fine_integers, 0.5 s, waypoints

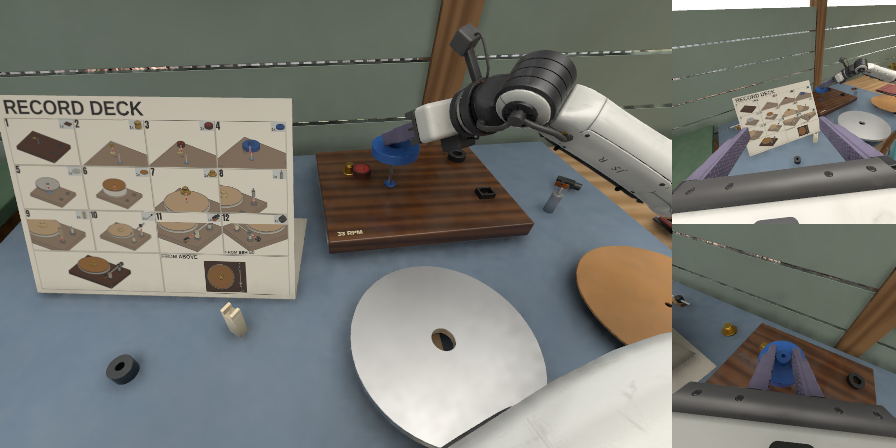R 564 -372 157, 82 2 -58, 2 -100 -1, 29. L 328 280 348, 65 -67 -35, -71 -70 3, 128. Base. Head -26 44. Camera 144 -37 432, 65 -32 -69, -44 -90 0
56374,-37210,15676,-27748,-168,-14335,2912,32801,27990,34803,20910,-8477,14343,12800,0,0,0,-4601,7612

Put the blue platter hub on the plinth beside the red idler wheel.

56436,-37151,13599,-27810,-251,-14443,0,32791,27994,34805,20910,-8477,14344,12800,1,-2,0,-4601,7612
